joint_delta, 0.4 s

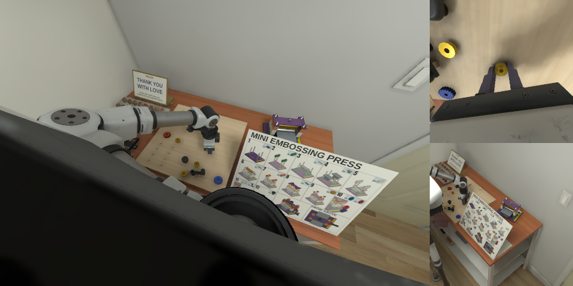R joints -86 102 113 124 92 64 -147, 579 191 26, 0 0 -100, 93 37 0, 27. Torso joints 683. Base. Head 22 56. Camera 236 27 642, 52 21 -83, 37 -93 0

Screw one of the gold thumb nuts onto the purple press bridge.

R498508489503488505502486 B500500500
